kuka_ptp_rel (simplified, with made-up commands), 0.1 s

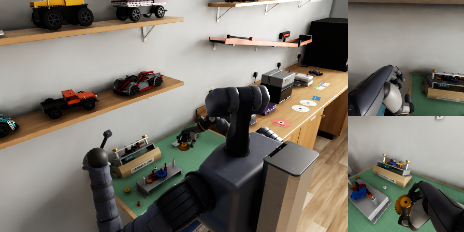R joints 21 40 -5 109 72 -78 21, 514 -218 90, -14 55 -82, 97 25 1, 15, tips 17 27 106, 17 69 107, 6 43 68, -10 41 60, -21 40 55. L joints 33 22 1 121 33 -101 56, 560 226 192, 26 -55 -79, -91 -42 0, 22, tips 16 -21 106, 17 -72 108, 6 -43 74, -10 -41 66, -21 -39 59. Torso joints 599. Base. Camera -296 554 848, 67 -59 -45, -67 -75 -3

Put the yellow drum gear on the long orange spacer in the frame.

R: PTP_REL {A1 2.09, A2 -1.49, A3 -2.46, A4 0.12, A5 0.31, A6 -1.07, A7 0.16}
R: GRIP(11.3)
L: GRIP(22.0)
